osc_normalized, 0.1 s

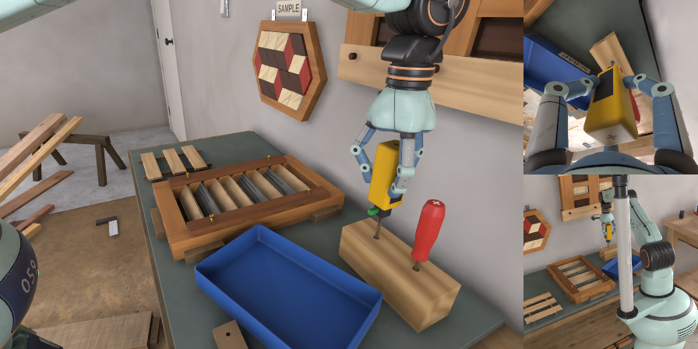R 642 -176 968, -3 -3 -100, 49 -87 2, 41, tips 0 -27 146, 23 14 145, -27 17 146. Base. Camera 268 -468 1207, 39 79 -47, 90 -44 0

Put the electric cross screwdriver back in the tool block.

[0.005, -0.005, -0.058, 0.000, 0.000, 0.000, 0.63, 0.000, 0.000, 0.000, 0.000, 0.000, 0.000, 0.000, 0.000, 0.000, 0.000, 0.000, 0.000]
